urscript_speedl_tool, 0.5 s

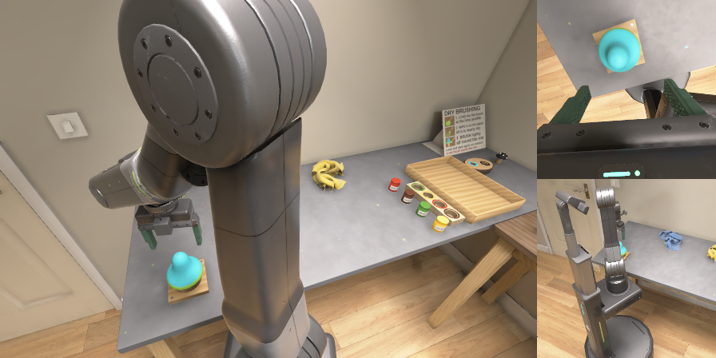R -228 496 382, 0 100 0, 99 0 11, 100. Base. Camera 715, 0 62 79, 100 0 0

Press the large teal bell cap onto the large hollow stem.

halt
